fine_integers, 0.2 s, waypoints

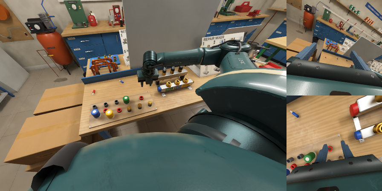R 448 -318 104, 28 -13 -95, -43 -90 0, 43. L 406 194 510, 88 -42 -23, -36 -90 25, 110. Base. Head -35 50. Camera 93 -45 520, 53 -37 -76, -58 -82 0
44790,-31763,10395,29658,-6663,4624,4266,40603,19366,50954,21686,-1949,16100,11000,0,0,0,-6135,8645

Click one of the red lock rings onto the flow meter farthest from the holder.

44014,-27466,6759,30611,-1899,5749,4266,40565,19377,50919,21680,-1942,16110,11000,-7,6,-1,-6106,8627
